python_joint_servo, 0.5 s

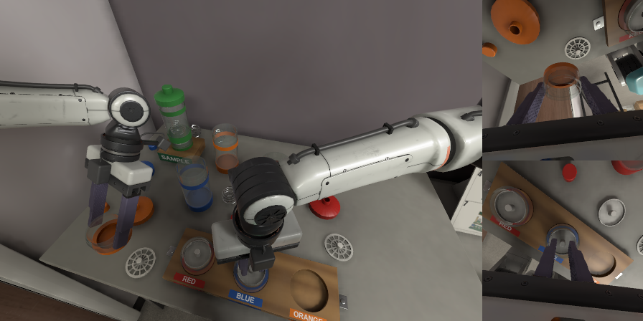R joints 92 15 -100 121 86 -81 91, 291 -11 64, 0 0 -100, 26 -97 0, 25. L joints 104 44 -115 103 111 -104 27, 329 290 112, -50 28 -82, -48 -87 -1, 74. Torso joints 391. Base. Head 3 45. Camera 151 4 512, 70 4 -71, 5 -100 0
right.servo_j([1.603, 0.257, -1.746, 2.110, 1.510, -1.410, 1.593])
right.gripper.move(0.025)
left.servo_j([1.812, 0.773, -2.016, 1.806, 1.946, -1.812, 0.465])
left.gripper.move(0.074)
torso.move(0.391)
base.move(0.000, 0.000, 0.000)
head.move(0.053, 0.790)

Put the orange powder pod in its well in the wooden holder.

right.servo_j([1.733, 0.594, -1.630, 2.239, 1.696, -1.511, 1.376])
left.servo_j([1.791, 0.522, -1.917, 1.765, 2.245, -1.617, 1.020])
left.gripper.move(0.063)
